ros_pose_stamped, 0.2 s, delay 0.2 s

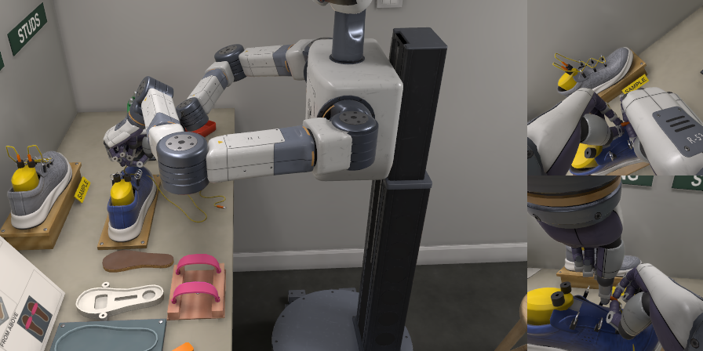R 606 -46 115, 41 51 -75, 91 -25 32, 0, tips 17 36 107, 19 55 108, 6 44 74, -10 40 66, -21 39 59. L 602 -31 138, -2 -3 -100, -100 -1 2, 0, tips 16 -39 125, 16 -55 125, 6 -44 68, -10 -42 61, -21 -40 55. Base. Camera 272 1180 870, -2 -84 -54, -100 3 -1
right_pose: {position: {x: 0.6064, y: -0.0464, z: 0.1149}, orientation: {x: -0.713, y: -0.608, z: -0.344, w: 0.066}}
right_gripper: {position: 0.0000}
right_thumb: {thumb_x: 0.0173, thumb_y: 0.0364, thumb_z: 0.1065}
right_index: {index_x: 0.0187, index_y: 0.0547, index_z: 0.1083}
right_middle: {middle_x: 0.0063, middle_y: 0.0437, middle_z: 0.0743}
right_ring: {ring_x: -0.0100, ring_y: 0.0401, ring_z: 0.0660}
right_little: {little_x: -0.0214, little_y: 0.0388, little_z: 0.0594}
left_pose: {position: {x: 0.6019, y: -0.0313, z: 0.1377}, orientation: {x: 0.709, y: -0.705, z: 0.004, w: 0.015}}
left_gripper: {position: 0.0000}
left_thumb: {thumb_x: 0.0157, thumb_y: -0.0395, thumb_z: 0.1250}
left_index: {index_x: 0.0164, index_y: -0.0548, index_z: 0.1254}
left_middle: {middle_x: 0.0065, middle_y: -0.0440, middle_z: 0.0681}
left_ring: {ring_x: -0.0095, ring_y: -0.0415, ring_z: 0.0607}
left_little: {little_x: -0.0215, little_y: -0.0404, little_z: 0.0548}
base: {forward: 0.0000, left: 0.0000, turn_left: 0.000}

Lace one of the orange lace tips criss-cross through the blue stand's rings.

right_pose: {position: {x: 0.6063, y: -0.0463, z: 0.1149}, orientation: {x: -0.713, y: -0.608, z: -0.344, w: 0.066}}
right_gripper: {position: 0.0002}
right_thumb: {thumb_x: 0.0187, thumb_y: 0.0450, thumb_z: 0.1012}
right_index: {index_x: 0.0206, index_y: 0.0457, index_z: 0.1023}
right_middle: {middle_x: 0.0064, middle_y: 0.0438, middle_z: 0.0691}
right_ring: {ring_x: -0.0099, ring_y: 0.0401, ring_z: 0.0608}
right_little: {little_x: -0.0205, little_y: 0.0400, little_z: 0.0560}
left_pose: {position: {x: 0.6019, y: -0.0313, z: 0.1378}, orientation: {x: 0.709, y: -0.705, z: 0.004, w: 0.015}}
left_thumb: {thumb_x: 0.0168, thumb_y: -0.0446, thumb_z: 0.1237}
left_index: {index_x: 0.0170, index_y: -0.0506, index_z: 0.1240}
left_middle: {middle_x: 0.0065, middle_y: -0.0440, middle_z: 0.0682}
left_ring: {ring_x: -0.0096, ring_y: -0.0416, ring_z: 0.0609}
left_little: {little_x: -0.0212, little_y: -0.0404, little_z: 0.0547}
